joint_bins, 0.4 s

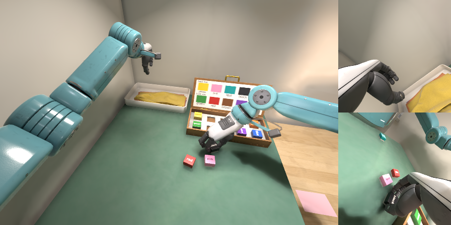R joints 90 46 -89 91 114 -60 -71, 508 -155 23, 14 3 -99, -24 97 0, 28, tips 15 24 125, 22 66 126, 4 68 125. L joints 88 2 -41 47 22 -61 25, 781 87 193, 33 -4 -94, -94 10 -33, 33, tips 15 -23 124, 21 -71 125, 4 -71 125. Torso joints 255. Base. Head 0 40. Camera 174 0 459, 76 0 -64, 0 -100 0

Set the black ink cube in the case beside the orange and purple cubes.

131 129 130 128 129 124 130 35 128 128 128 128 128 128 128 128 128 128 128 128 128 128 128 128 88 128 128 128 128 128 128 128 128 128 128 128 128 128 128 128
